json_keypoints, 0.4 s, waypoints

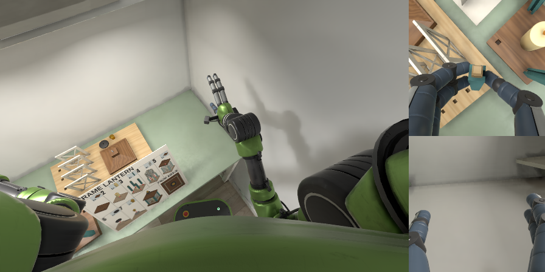R 529 -100 445, 96 25 -8, 7 2 100, 126, tips 0 -75 146, 12 74 147, -12 74 147. L 265 659 185, 7 -41 -91, -92 34 -22, 14, tips 0 16 145, 12 -16 146, -12 -15 147. Base. Head -8 64. Camera 93 -6 977, 43 -6 -90, -14 -99 0
{"right": {"points": [413.3, -130.4, 454.3, 523.7, -101.3, 372.4, 534.3, -98.5, 518.1], "thumb": [0.0, -74.9, 145.6], "index": [11.5, 73.7, 146.7], "middle": [-11.5, 73.7, 146.7]}, "left": {"points": [256.0, 707.6, 293.9, 249.0, 664.6, 180.8, 280.3, 653.2, 188.4], "thumb": [0.0, 15.6, 145.2], "index": [11.5, -16.0, 146.2], "middle": [-11.5, -15.4, 147.4]}, "base": [0.0, 0.0, 0.000], "head": [-0.138, 1.118]}

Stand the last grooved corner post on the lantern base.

{"right": {"points": [413.0, -130.8, 453.9, 523.5, -101.6, 372.1, 534.0, -98.9, 517.8], "thumb": [0.0, -74.8, 145.6], "index": [11.5, 73.6, 146.8], "middle": [-11.5, 73.6, 146.8]}, "left": {"points": [286.2, 650.5, 272.1, 216.9, 610.5, 182.1, 228.8, 594.1, 182.5], "thumb": [0.0, 3.3, 140.6], "index": [11.5, -7.2, 143.4], "middle": [-11.5, -3.3, 143.0]}, "base": [0.4, -0.5, 0.000], "head": [-0.139, 1.115]}
